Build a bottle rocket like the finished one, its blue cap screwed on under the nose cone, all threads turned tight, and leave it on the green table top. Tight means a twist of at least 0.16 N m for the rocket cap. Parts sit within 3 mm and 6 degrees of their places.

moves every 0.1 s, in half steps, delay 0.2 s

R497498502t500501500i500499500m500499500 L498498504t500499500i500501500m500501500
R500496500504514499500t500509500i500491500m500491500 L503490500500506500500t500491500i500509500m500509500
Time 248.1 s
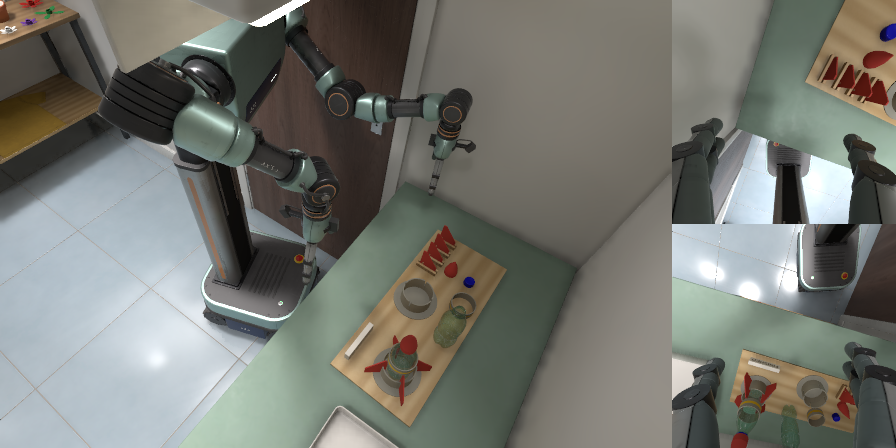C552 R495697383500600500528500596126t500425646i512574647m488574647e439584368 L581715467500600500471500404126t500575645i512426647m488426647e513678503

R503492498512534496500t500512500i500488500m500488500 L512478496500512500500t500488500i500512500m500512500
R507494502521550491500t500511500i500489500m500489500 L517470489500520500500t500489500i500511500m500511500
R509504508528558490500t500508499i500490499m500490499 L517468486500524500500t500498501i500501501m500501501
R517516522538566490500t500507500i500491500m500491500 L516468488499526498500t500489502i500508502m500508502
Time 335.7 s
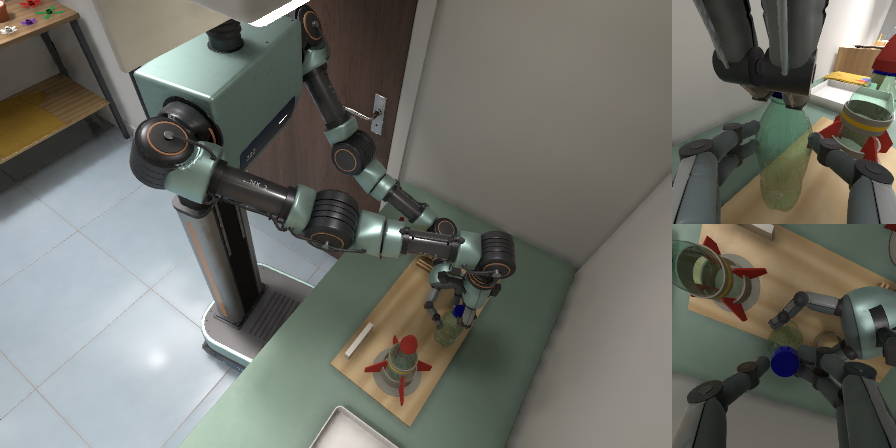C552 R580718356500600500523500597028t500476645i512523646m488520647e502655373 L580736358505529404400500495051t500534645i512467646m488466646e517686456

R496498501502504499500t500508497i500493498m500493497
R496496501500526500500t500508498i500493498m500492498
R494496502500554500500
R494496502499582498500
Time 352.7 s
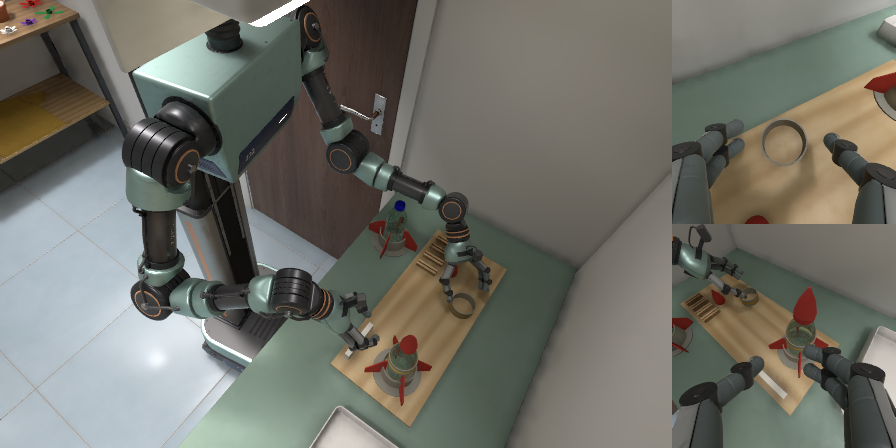C552 R524711343567574505508500400042t500470645i512529646m488529647e413698357 L596744384523574437406500466087t500553646i512448647m488448647e514690461

L500500503
L500500503
L500498503
hold
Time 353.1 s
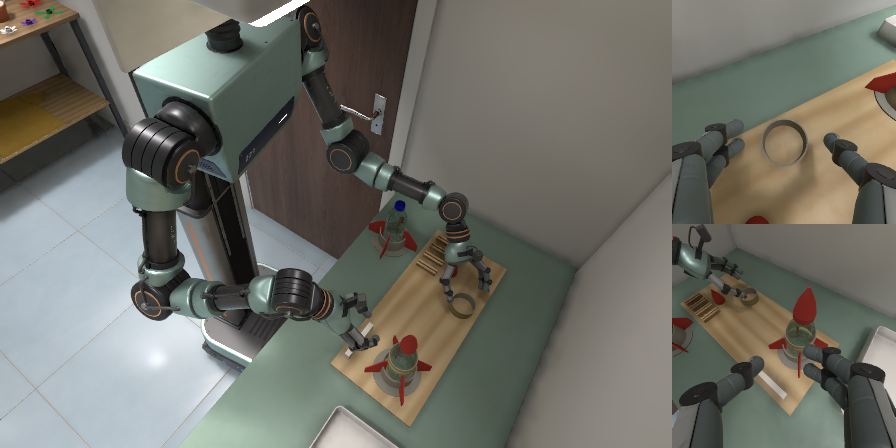C552 R524711343567574505508500400042t500470645i512529646m488529647e413698357 L596744384523574437406500465087t500553646i512448647m488448647e514690461

hold
L498500501
L498518501
L497536500
L499548496
L503548490
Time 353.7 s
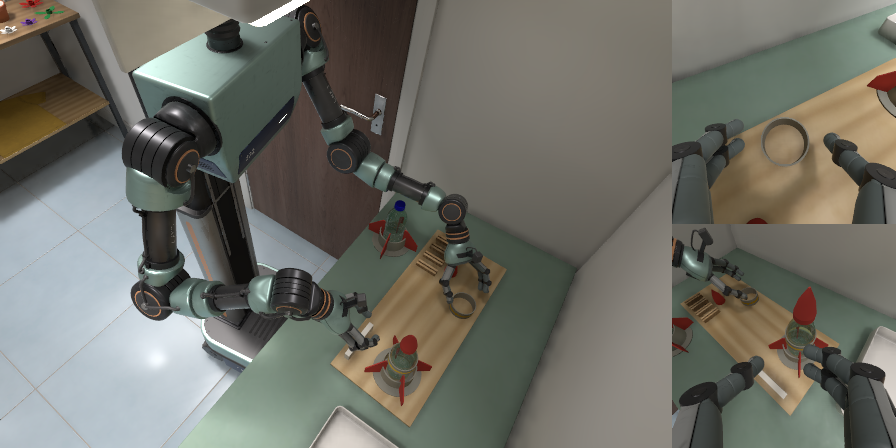C552 R524711343567574505508500400042t500470645i512529646m488529647e413698357 L596750384523574437406500466087t500553646i512448647m488448647e515690461

L503540490
L501528494
L499514498
hold
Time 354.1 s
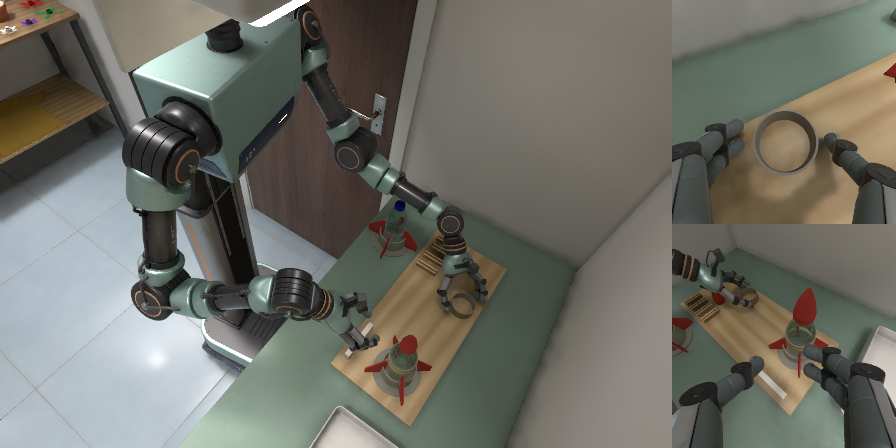C552 R524711343567574505508500400042t500470645i512529646m488529647e413698357 L597757382523574437406500465087t500553646i512448647m488448647e520686459

hold
Lt500495500i500504500m500505500
Lt500488500i500512500m500512500
Li500512500m500513500
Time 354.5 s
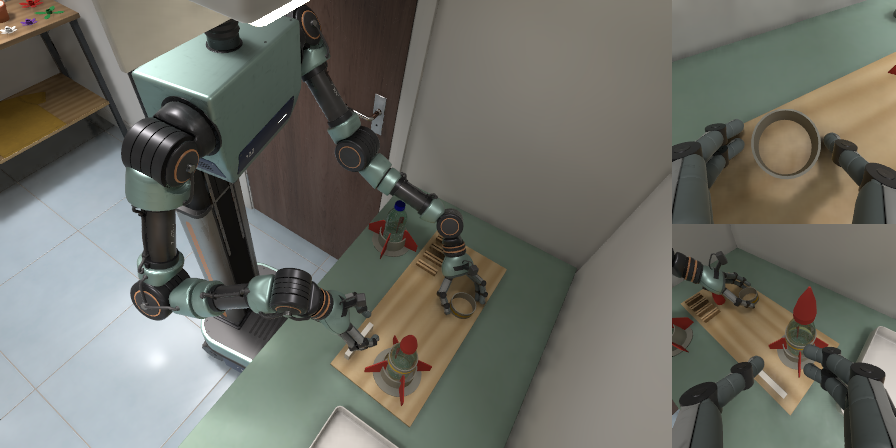C552 R524711343567574505508500400042t500470645i512529646m488529647e413698357 L597757382524574437406501465084t500551646i512450646m488449646e520685459

Lt500491500i500512500m500513500
Li500505500m500512500
Lt500497500i500501500m500505500
Lt500509500i500499500m500505500
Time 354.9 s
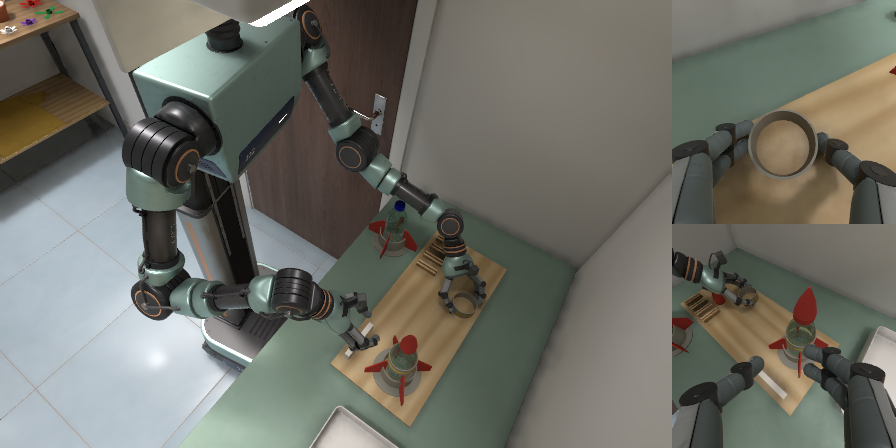C552 R524711343567574505508500400042t500470645i512529646m488529647e413698357 L597757382524574437406501465065t500541646i512461647m488458646e520685459

Lt500497499i500504499m500503500
Lt500491499i500507499m500507500
Lt500484498i500510499m500510499
Li500509499m500511499
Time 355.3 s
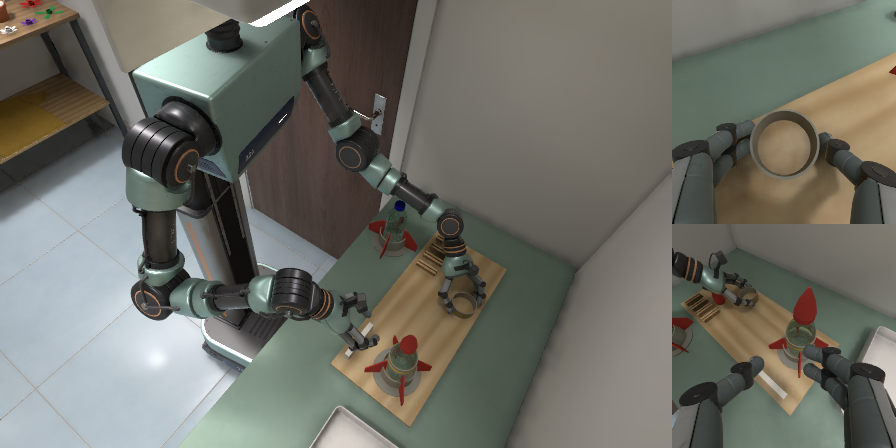C552 R524711343567574505508500400042t500470645i512529646m488529647e413698357 L597757382524574437406501465063t500541645i512462646m488459646e520685459

Lt500488498i500512499m500512499
L494498502m500512499
L494478502i500512499
L492458506498500501500t500488499
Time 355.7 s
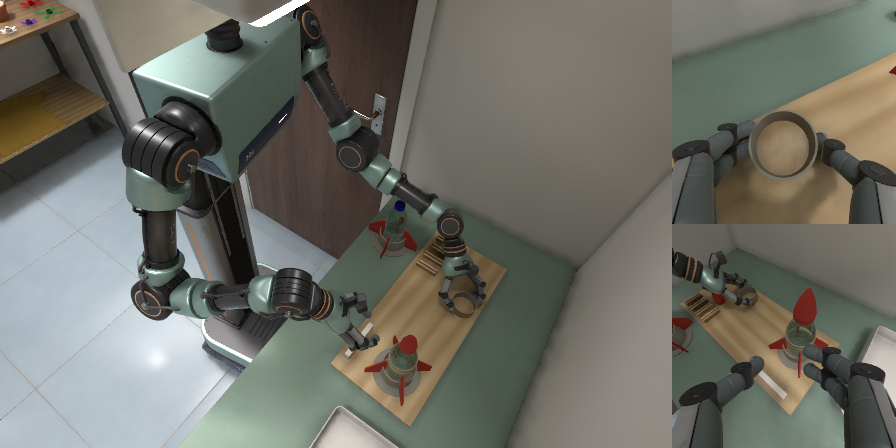C552 R524711343567574505508500400042t500470645i512529646m488529647e413698357 L597757382524574437406501465061t500540645i512463646m488461646e520686459

L483444524
L469446545498498501500
L459446564498496501500
L452442571
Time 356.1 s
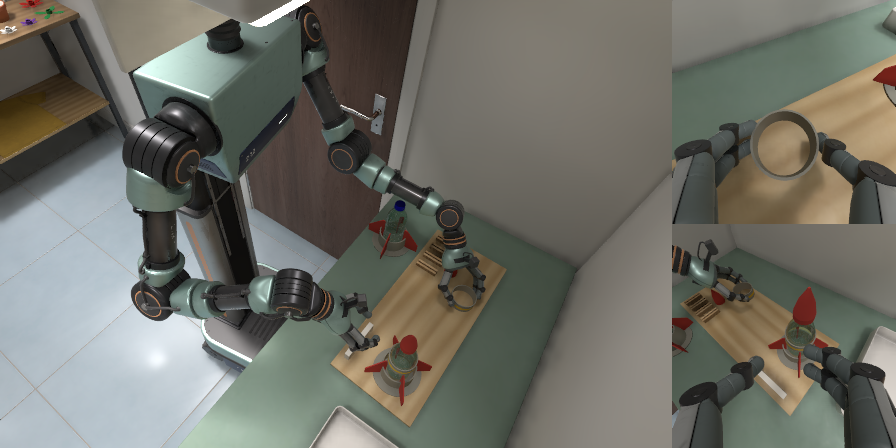C552 R524711343567574505508500400042t500470645i512529646m488529647e413698357 L594748386524574437406500465061t500540645i512464646m488462646e512692463

L449438574500496500500
L448432572
L446432574500496500500
L448432572
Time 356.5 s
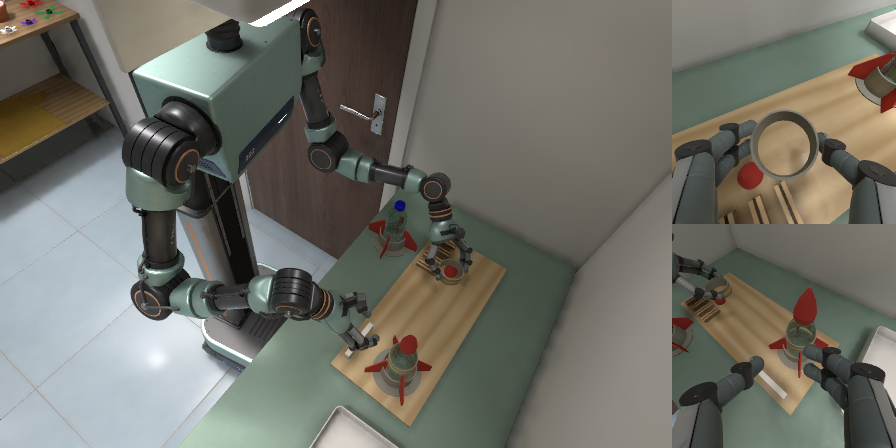C552 R524711343567574505508500400042t500470645i512529646m488529647e413698357 L584735401526574438407500462061t500540646i512464646m488462646e498700473

L445434572498498501500
L443436573498498501500
L441442577500496500500
L441448580500496500500
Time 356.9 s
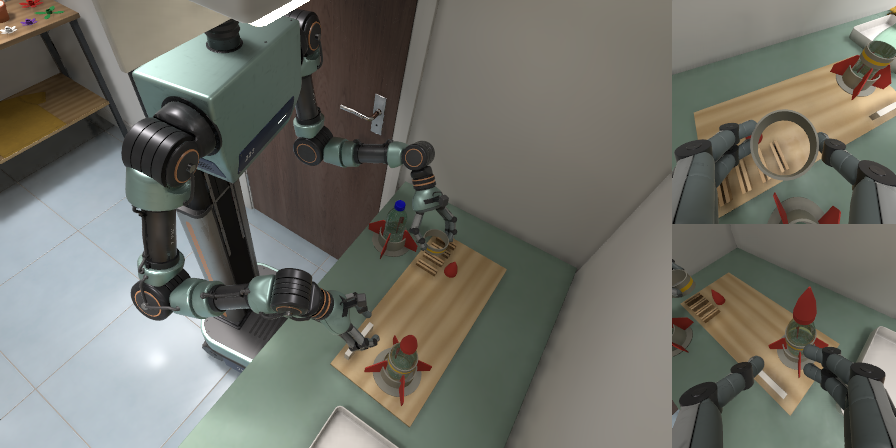C552 R524711343567574505508500400042t500470645i512529646m488529647e413698357 L572722417527574438408500460061t500540646i512464646m488462646e488703486

L438460583500496500500
L436472584500496500500
L445484572
L457492555500498500500
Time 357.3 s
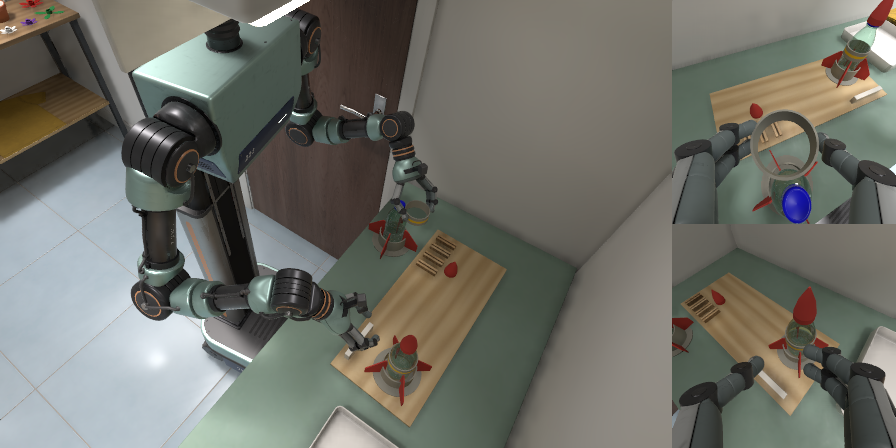C552 R524711343567574505508500400042t500470645i512529646m488529647e413698357 L559713434529574440410500457061t500540646i512464646m488462646e482701510

L474498531
L489500512
hold
hold
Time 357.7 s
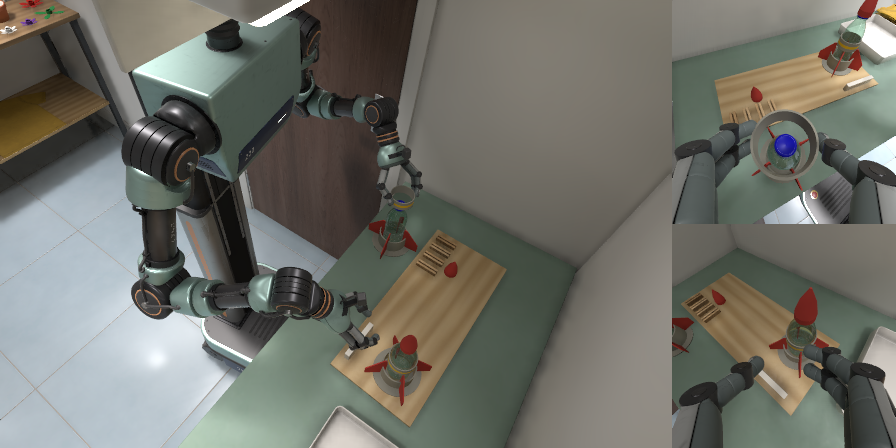C552 R524711344567574505508500400042t500470645i512529646m488529647e414698357 L553712442530574440410500456061t500540646i512464646m488462646e481694528

hold
hold
L497516500
L498536497
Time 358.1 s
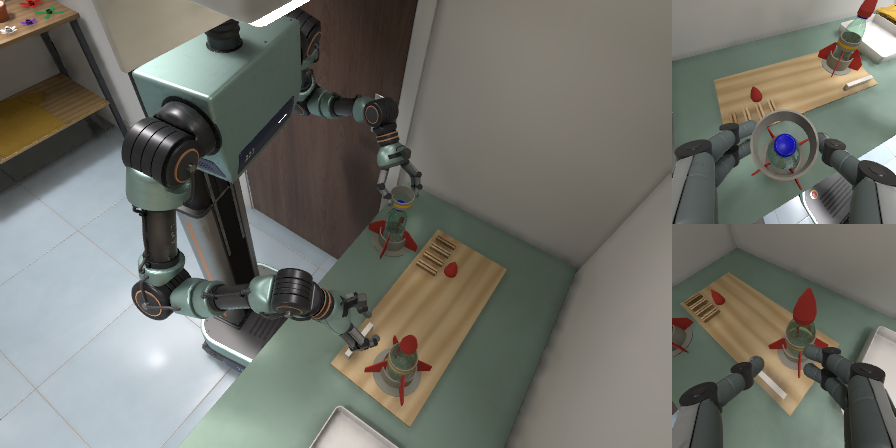C552 R524711343567574505508500400042t500470645i512529646m488529647e414698357 L553712441530574440410500456061t500540646i512464646m488462646e481694528

L498556497501500502500
L499566498
L497564500502500499500
L498558501
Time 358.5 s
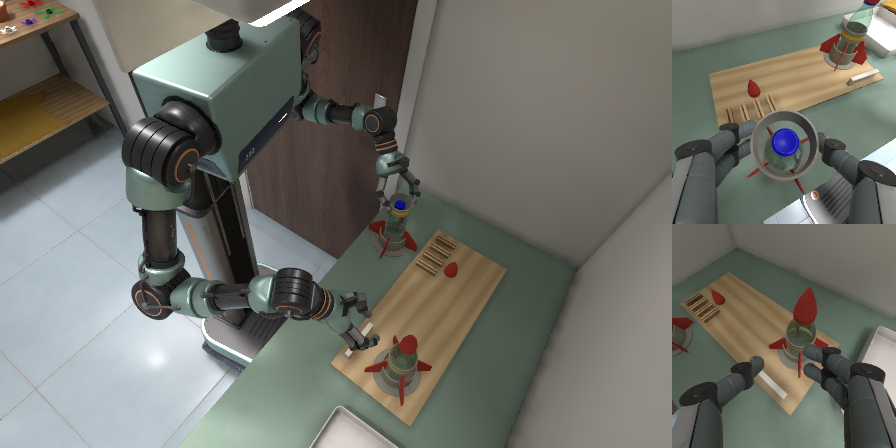C552 R524711343567574505508500400042t500470645i512529646m488529647e414698357 L553723441529575440410500456061t500540646i512464646m488462646e474697522

L498550501
L498548501
L497538500
L498528501
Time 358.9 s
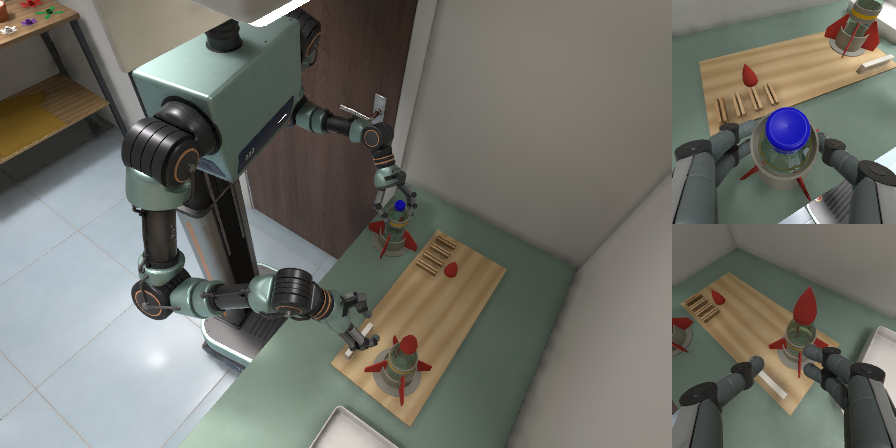C552 R524711343567574505508500400042t500470645i512529646m488529647e414698357 L553735441530575440410501456061t500540646i512464646m488462646e469698518

L498516501
L498512501
L498506501
hold
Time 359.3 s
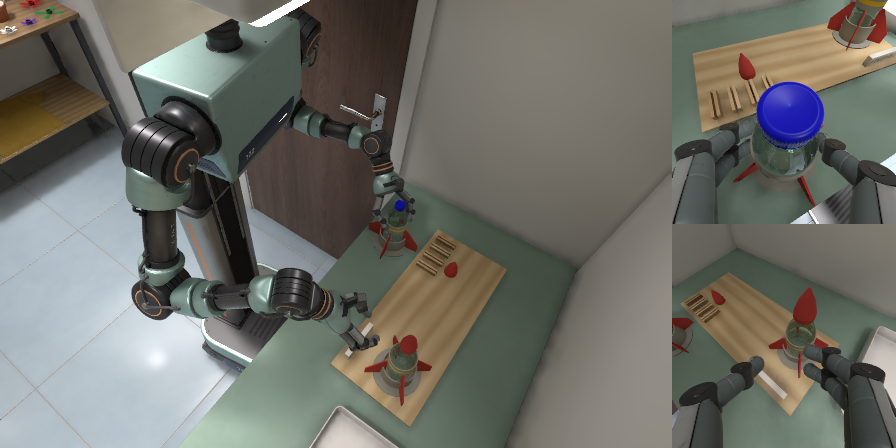C552 R524711343567574505508500400042t500470645i512529646m488529647e414698357 L553740440530575440410501456061t500540646i512464646m488462646e468698517

hold
Lt500493500i500505500m500505500
Lt500500499i500501500m500501500
Lt500501500i500499500m500498500
Lt500503500i500497500m500497500
Lt500503500i500496500m500496500
Lt500507500i500490500m500492500
hold
Lt500504500
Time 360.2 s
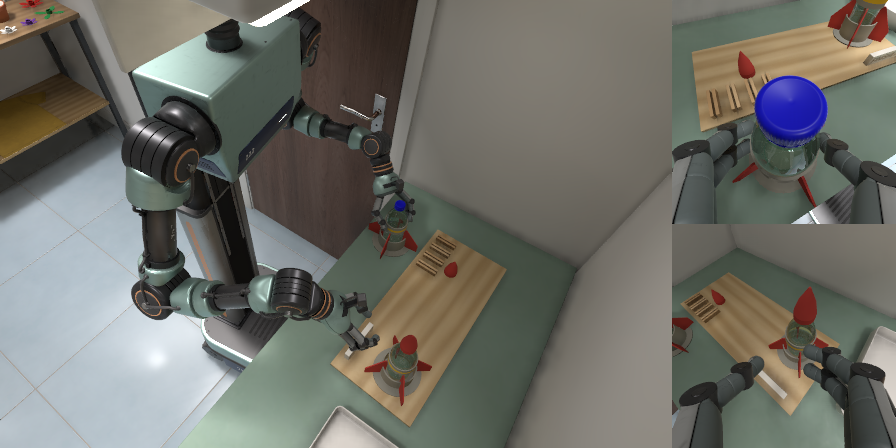C552 R524711343567574505508500400042t500470645i512529646m488529647e414698357 L553740441530575441410501456068t500544645i512460647m488458646e468698517

hold
hold
L495488509
L489472522
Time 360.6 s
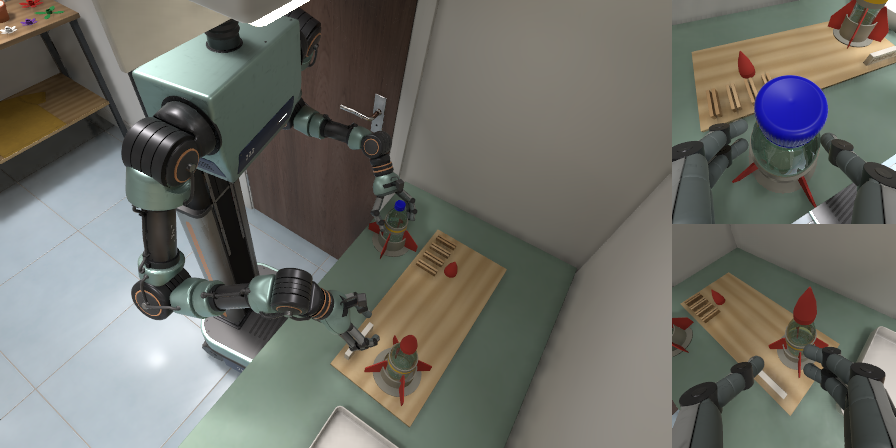C552 R524711343567574505508500400042t500470645i512529646m488529647e414698357 L553740441530575441410501456080t500549645i512452646m488452646e468698517

L471464538496492498500
L453468553491478492500
L432472562484468487500
L418474558478462485500
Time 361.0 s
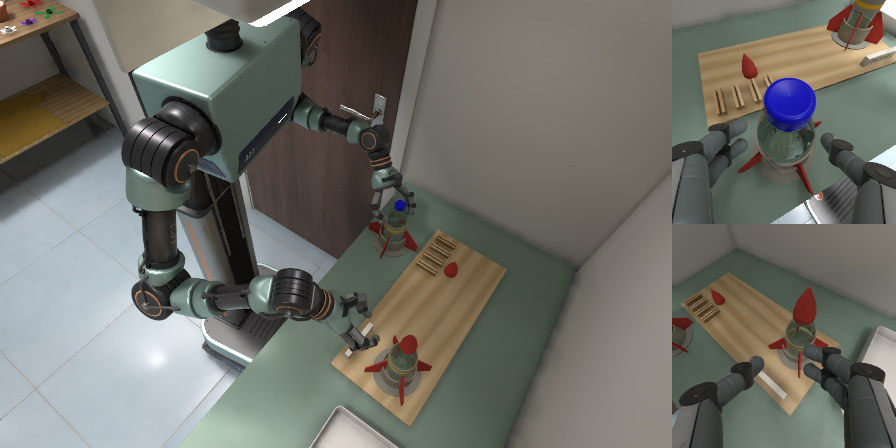C552 R524711343567574505508500400042t500470645i512529646m488529647e414698357 L550735446533573441412501452080t500549645i512452646m488452646e464691530

L422476549478464485500
L440482543483470488500
L464488529488482492500
L486494514
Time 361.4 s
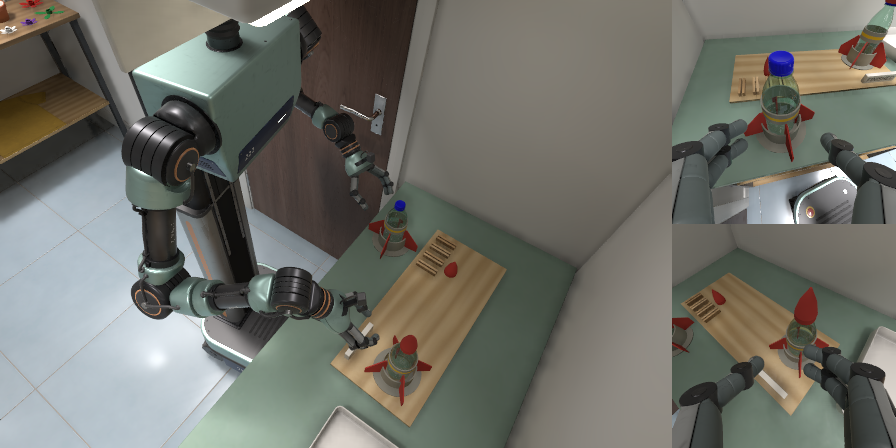C552 R524710344567574505508500400042t500470645i512529646m488529647e414698357 L535730458555561443427501431080t500549645i512452646m488452646e442673541

hold
hold
hold
hold
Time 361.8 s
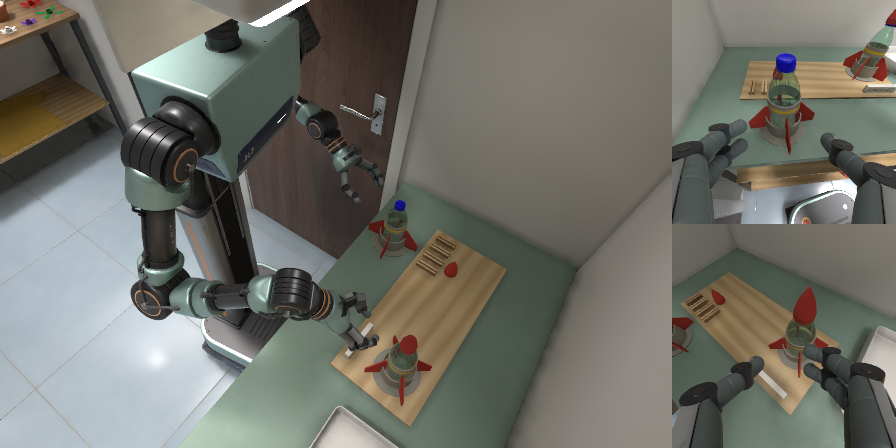C552 R524711344567574505508500400042t500470645i512529646m488529647e414698357 L532728460560557443431500428080t500549645i512452646m488452646e440670542

hold
L499500498
L499500498
hold
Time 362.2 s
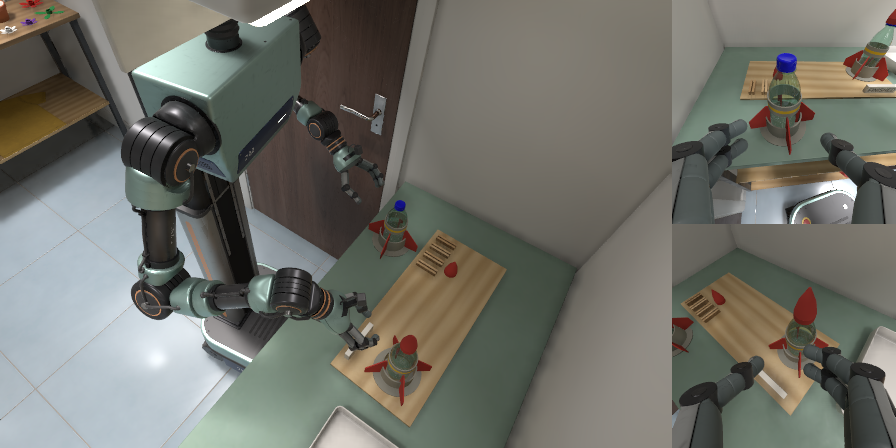C552 R524711343567574505508500400042t500470645i512529646m488529647e414698357 L532728460560557443431500428080t500549645i512452646m488452646e439670542

hold
L516486485502502503500t500490500i500509500m500509500
L534472468504504505500t500487500i500512500m500512500
L555458451505506509500t500493500i500507500m500507500
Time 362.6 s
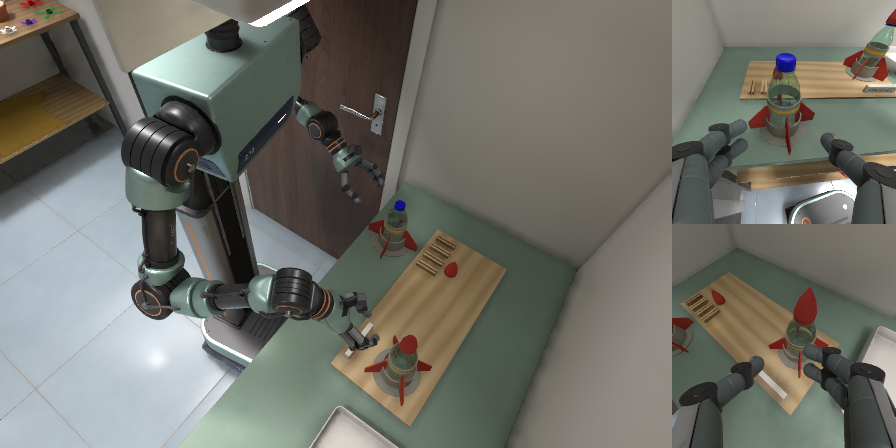C552 R524711344567574505508500400042t500470645i512529646m488529647e414698357 L532729460559557444431500428080t500549645i512452646m488452646e440671541

L566450442507508512500t500497500i500503500m500503500
L574446439510512513500t500498500i500503500m500503500
L580454439513514513500t500496500
L584478441516516513500t500492499i500507500m500507500
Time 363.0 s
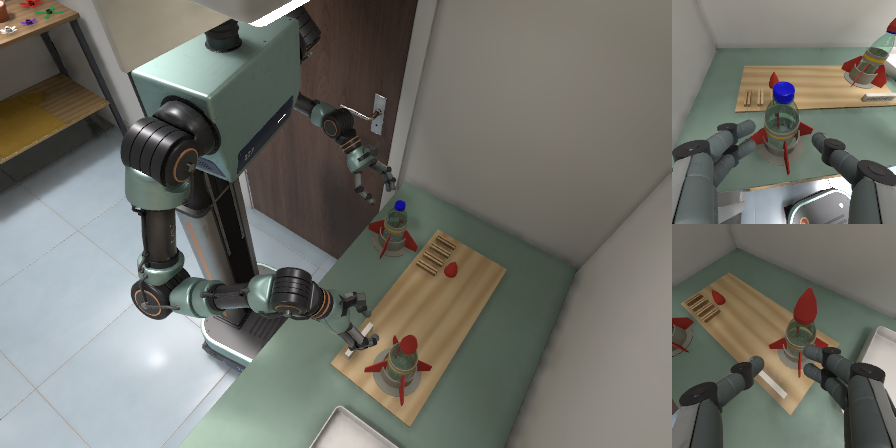C552 R524711344567574505508500400042t500470645i512529646m488529647e414698357 L544720449553563443428498431062t500540646i512461647m488461646e454688530

L586504442517516515500t500498500i500501500m500501500
L584528446514514512500t500494499i500505499m500505499
L580546447512512508500t500502500i500499500m500499500
L572558453509510505500
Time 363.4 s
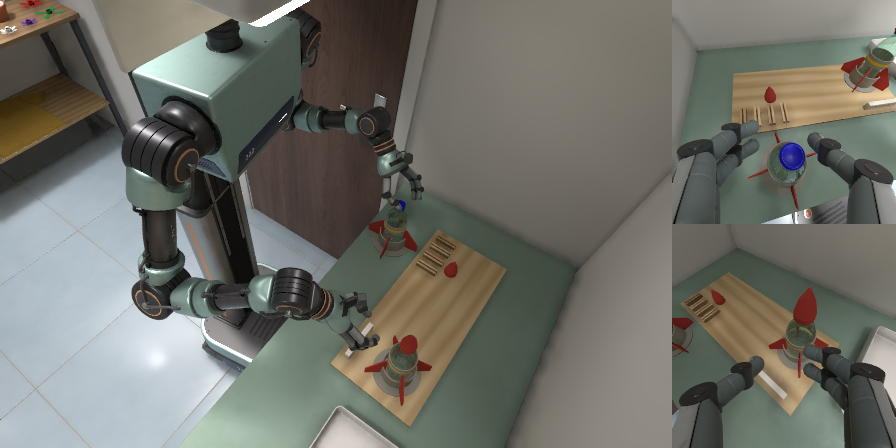C552 R524711343567574505508500400042t500470645i512529646m488529647e414698357 L562717437540574446421498439052t500534645i512466647m488465646e478702506

L569562452508508504500
L569566452508506501500
L565562453506504501500
L554552462504502499500
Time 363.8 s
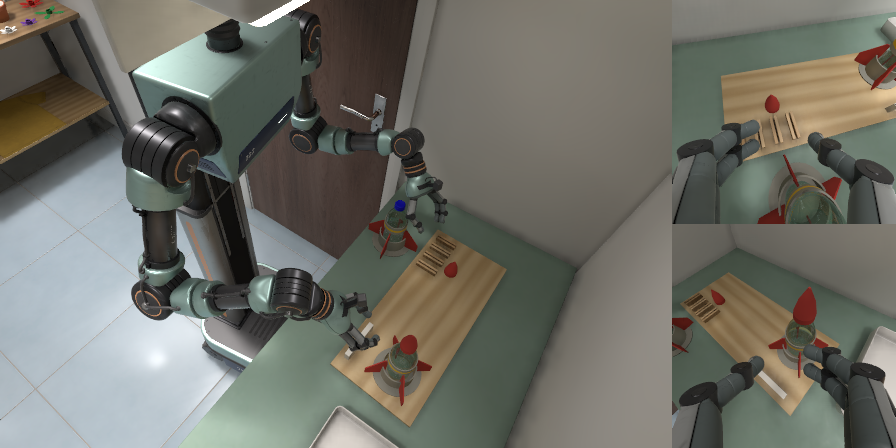C552 R524711343567574505508500400042t500470645i512529646m488529647e413698357 L577730426532579448416498445053t500535645i512465647m488465646e491703489

L538536475
L518518488502500499500
hold
hold
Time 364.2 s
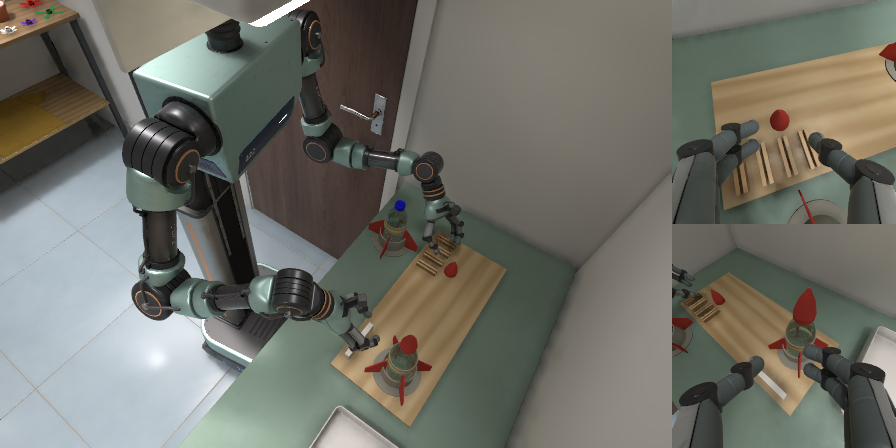C552 R524711343567574505508500400042t500470645i512529646m488529647e413698357 L588740419531581450415500447054t500536645i512465647m488465646e498701482

L497498502500500500500
L500502500
L505516493
L510530487
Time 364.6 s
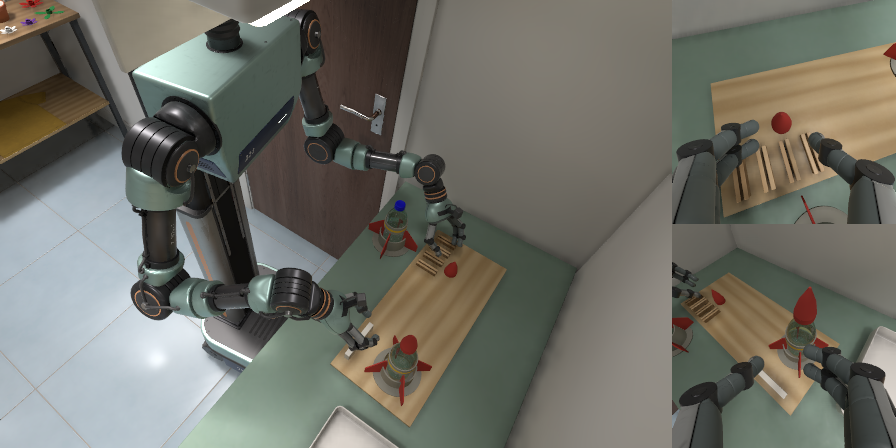C552 R524711343567574505508500400042t500470645i512529646m488529647e413698357 L588741418531581450415500447054t500536645i512465647m488465646e498701482

L512542483
L512546480
L513546477
L512544480
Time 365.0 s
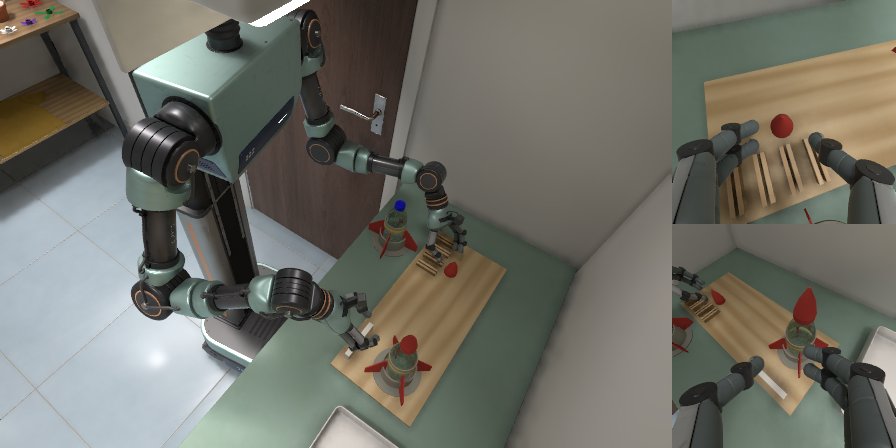C552 R524711343567574505508500400042t500470645i512529646m488529647e413698357 L590748415531581450415500447054t500536645i512465647m488465646e501700479

L510534484
L507524489
L502510493
hold
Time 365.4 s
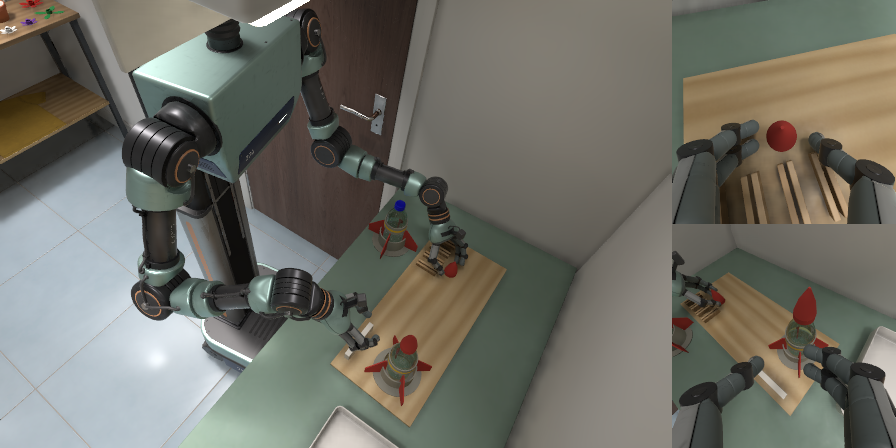C552 R524711343567574505508500400042t500470645i512529646m488529647e413698357 L593757411531581450415500447054t500536645i512465647m488465646e504699475

hold
Lt500496500i500504500m500504500
Lt500488500i500512500m500512500
hold
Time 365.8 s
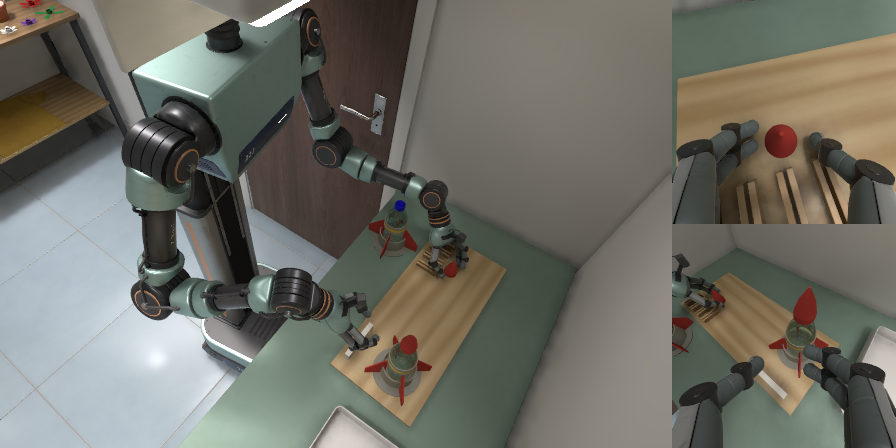C552 R524711343567574505508500400042t500470645i512529646m488529647e413698357 L593757410531581450415500447053t500535645i512465647m488464646e504699475

Lt500488500i500512500m500512500
Lt500496500i500505500m500510500
Li500505500m500505500
L497502502t500496499i500503499m500504499
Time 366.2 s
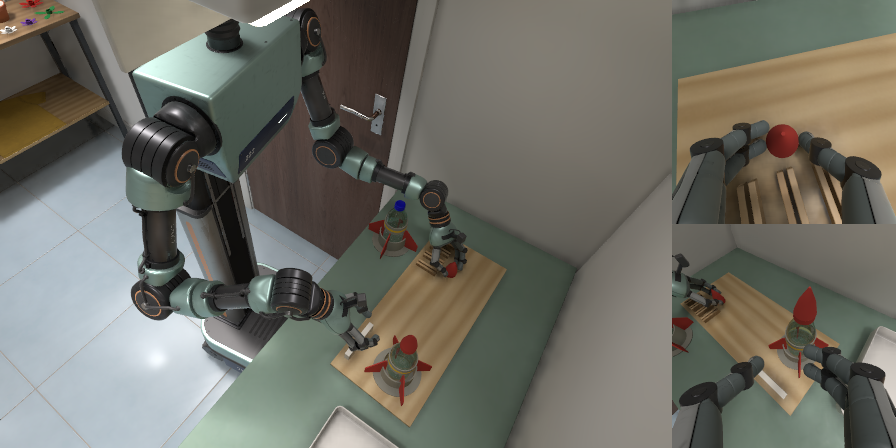C552 R524711343567574505508500400042t500470645i512529646m488529647e413698357 L593757411532581450415500447030t500523646i512478647m488474647e504699475

Lt500489496i500507497m500507497
L497498502t500484494i500509496m500511496
L497478502i500509497
L495452507t500488496i500508498m500510498
L482436522495498497500t500491498i500506499m500508499
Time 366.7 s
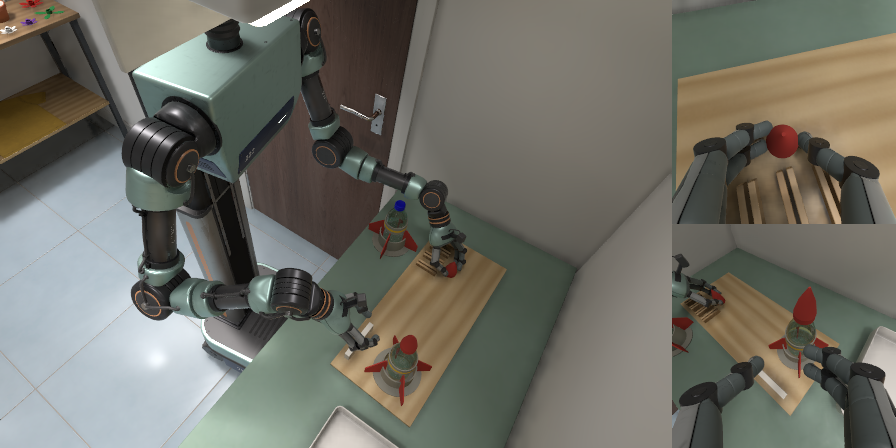C552 R524711343567574505508500400042t500470645i512529646m488529647e413698357 L593757411531581450415500447027t500522645i512480646m488475646e504699475

L465432543491496492500m500508498
L450428555488496492500t500490497i500507498m500509498
L443422563487496490500t500488496i500508498m500511497
L439420564487496490500t500486495i500509497m500512497
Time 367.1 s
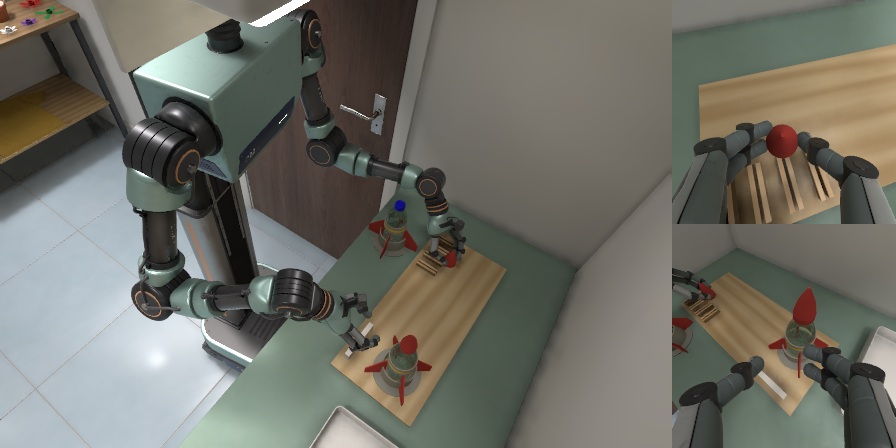C552 R524711343567574505508500400042t500470645i512529646m488529647e413698357 L587742418536577447417501445028t500522645i512480646m488475647e494702484

L436422564485496491500i500510497
L436424561485496491500t500485495m500513497
L432428562484496490500m500513496
L426434561486496488500
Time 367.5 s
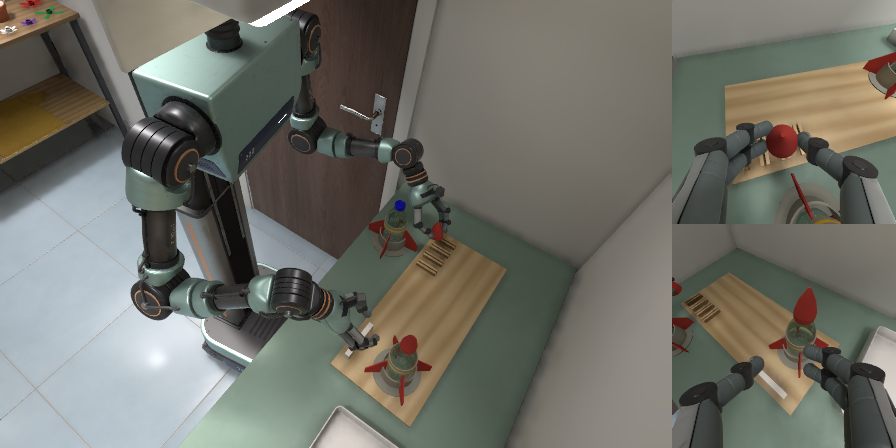C552 R524711343567574505508500400042t500470645i512529646m488529647e413698357 L576728429542570442418501442027t500522645i512480646m488476647e481703503

L419442562484496490500
L412458560484496490500
L407476556483496488500
L420494543484498490500
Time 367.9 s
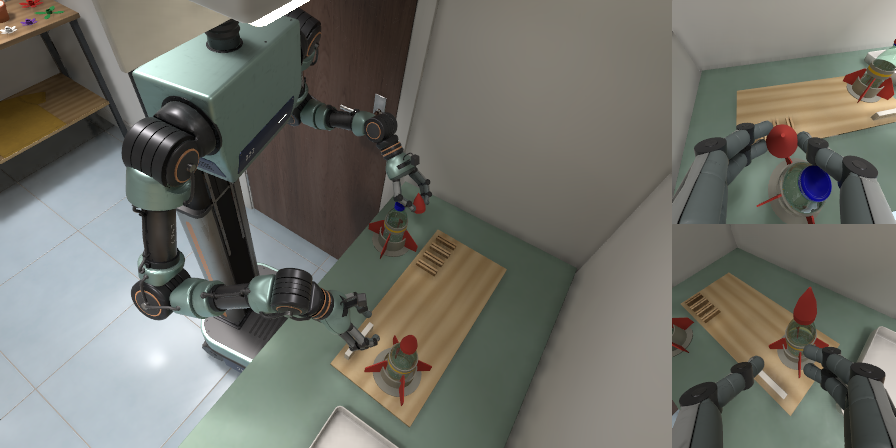C552 R524711343567574505508500400042t500470645i512529646m488529647e414698357 L560714442549560436420501440027t500521645i512480646m488476647e470690534

L438504531487498493500
L468506515t500488496i500508498m500511497
Lt500490497i500506499m500509498
L500500500
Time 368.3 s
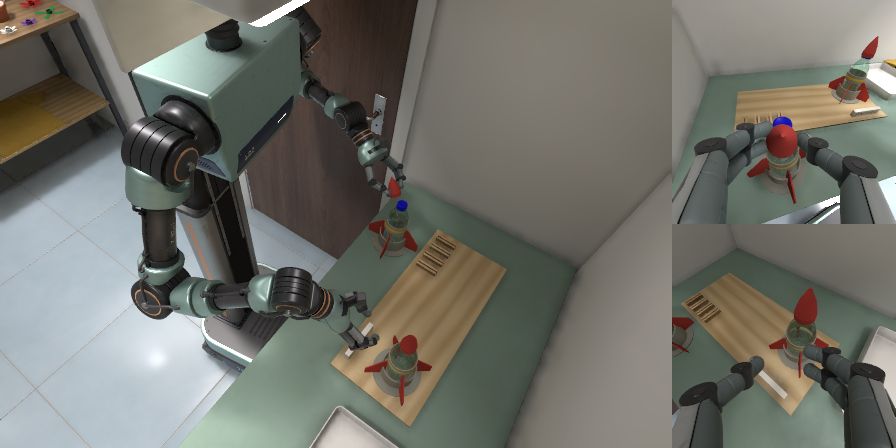C552 R524711344567574505508500400042t500470645i512529646m488529647e414698357 L545713450553550432422500438027t500521645i512480646m488476647e462674549

Li500507498
L498500501
hold
hold
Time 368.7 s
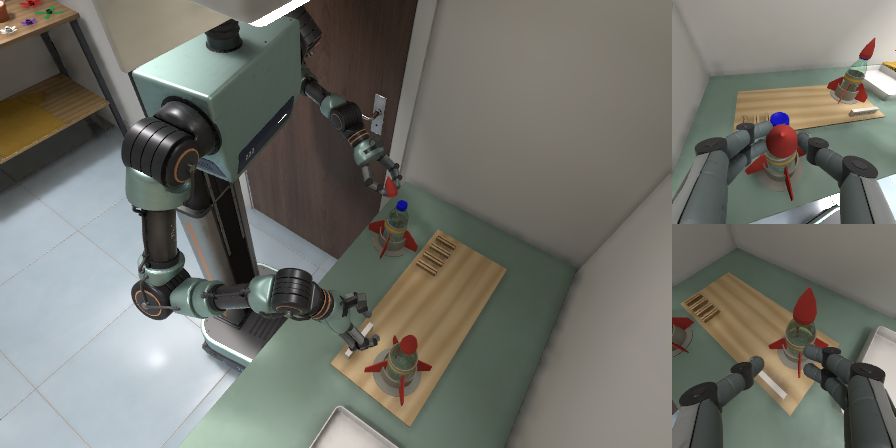C552 R524711343567574505508500400042t500470645i512529646m488529647e414698357 L545713450554550432422500438027t500522645i512480647m488475647e462674549

L511500488
L524502479
L529502472
L524502473
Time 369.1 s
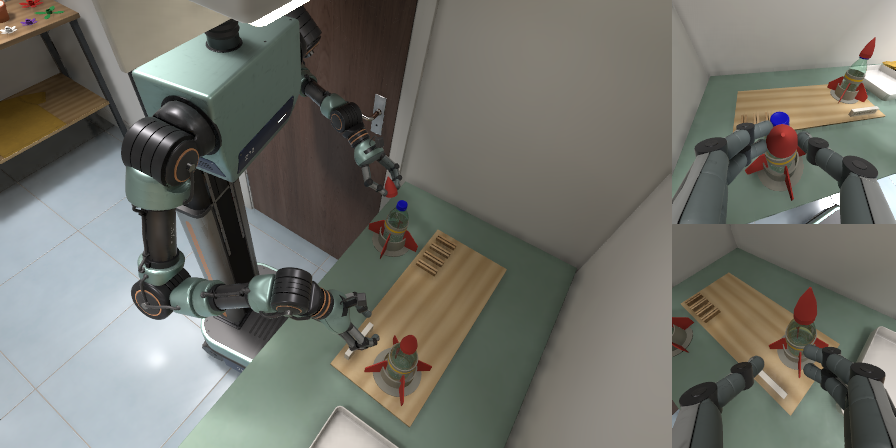C552 R524711344567574505508500400042t500470645i512529646m488529647e414698357 L546714449554550432422500438027t500522645i512480646m488475647e461679544

L518502478500502500500
L513502484
L508500491503500500500
L505496493507500505500
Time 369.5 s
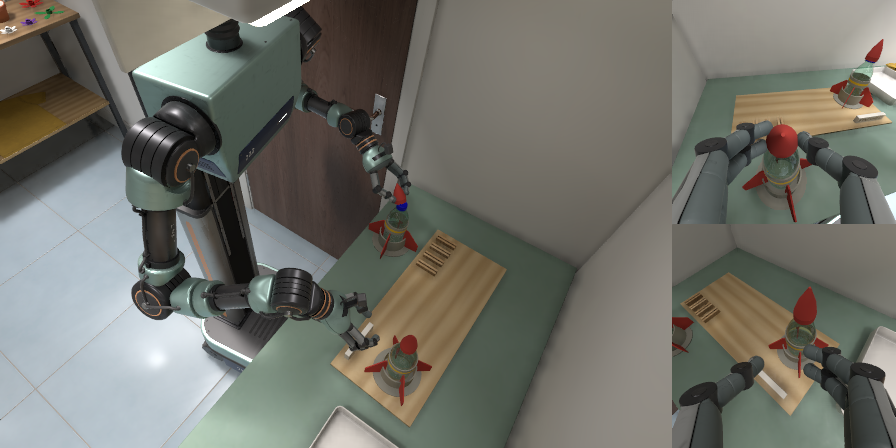C552 R524711343567574505508500400042t500470645i512529646m488529647e414698357 L551715443553550432421500438027t500522645i512480646m488475647e460687534

L502498493514500512500
L505498493524500517500
L505498493526500520500
L505498493526500520500t500489496m500510497
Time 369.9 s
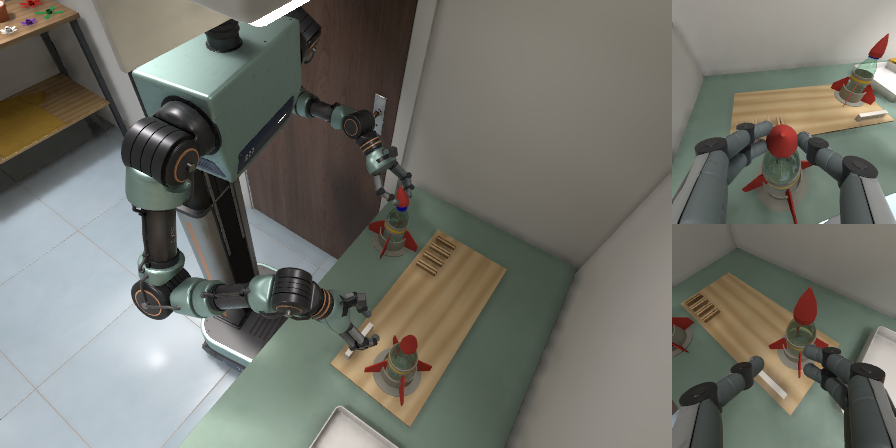C552 R524711344567574505508500400042t500470645i512529646m488529647e414698357 L553715442550558436421500438027t500522645i512480646m488475647e462693526

L503500495526500520500i500506498
L503500495525500519500
L500502497517500515500t500488496i500507498m500511497
L497504500510500510500t500490497i500506498m500510497
